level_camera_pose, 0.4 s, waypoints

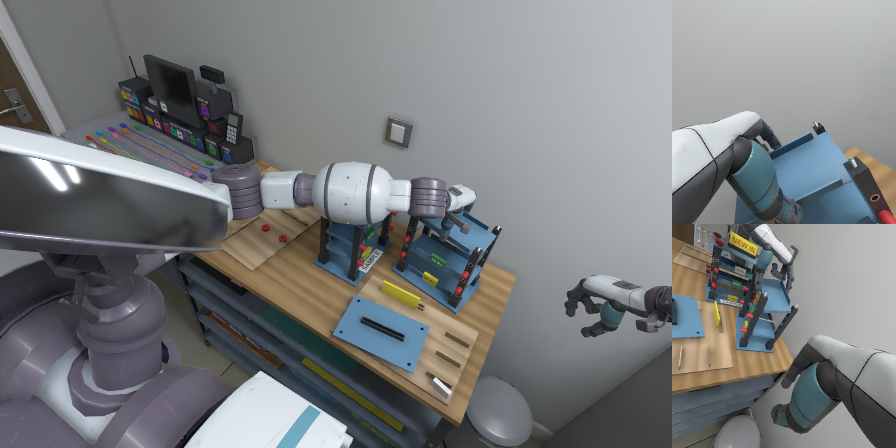R 598 684 456, -1 100 1, -20 -1 98, 16, tips 22 32 153, 23 84 155, 9 54 92. L 367 647 736, 23 94 24, -65 33 -69, 60, tips 19 -3 153, 22 -111 155, 9 -56 78. Base. Camera 890, 3 67 74, 100 -5 0
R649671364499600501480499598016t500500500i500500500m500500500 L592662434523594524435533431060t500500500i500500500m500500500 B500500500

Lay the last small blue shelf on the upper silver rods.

R649671364499600501478499598016i500501500m500500499 L593670435506600506432508427045t502482500i501517500m500501501
